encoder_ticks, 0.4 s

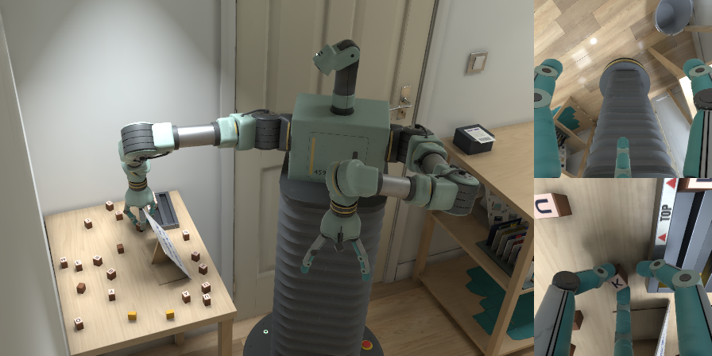R joints 104 58 123 105 81 53 -83, 36 -627 28, 0 0 -100, 7 100 0, 27, tips 0 -19 147, 23 14 146, -16 10 147. L joints 104 14 -81 88 -123 129 -30, 487 21 358, 0 0 -100, 50 -87 0, 142, tips 0 82 147, 71 -41 147, -71 -41 147. Torso joints 415. Base. Camera 1648 -18 1361, -82 -10 -56, -14 99 4
3229,2709,3447,3246,2975,2646,1100,27,0,-19,147,23,14,146,-16,10,147,3226,2212,1128,3050,649,3510,1709,142,0,82,147,71,-41,147,-71,-41,147,415,0,0,2048

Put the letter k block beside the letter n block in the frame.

3263,2686,3377,3270,2935,2695,1122,13,0,-15,146,23,14,146,-12,3,144,3226,2212,1128,3051,649,3510,1709,142,0,82,147,71,-41,147,-71,-41,147,415,0,0,2048
